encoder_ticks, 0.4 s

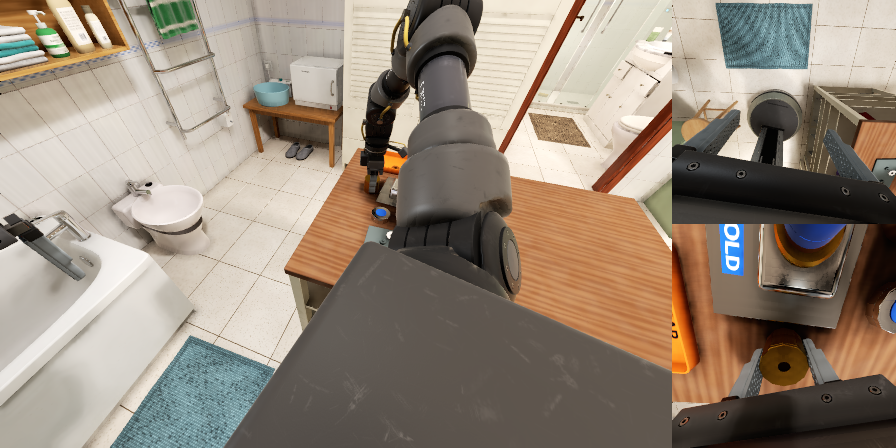R joints -37 125 -31 86 -17 31 -97, 345 -724 28, 0 0 -100, -47 88 0, 50. L joints 151 -6 -135 100 -26 52 -158, 457 10 285, 0 0 -100, 0 -100 0, 110. Torso joints 706. Base. Head -59 46. Camera 92 -69 543, 36 -60 -72, -86 -52 0
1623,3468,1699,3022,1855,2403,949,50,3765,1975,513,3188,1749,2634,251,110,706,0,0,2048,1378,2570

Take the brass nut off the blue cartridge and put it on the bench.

1619,3466,1702,3018,1855,2405,949,66,3764,1974,513,3186,1749,2635,251,110,706,0,0,2048,1378,2570
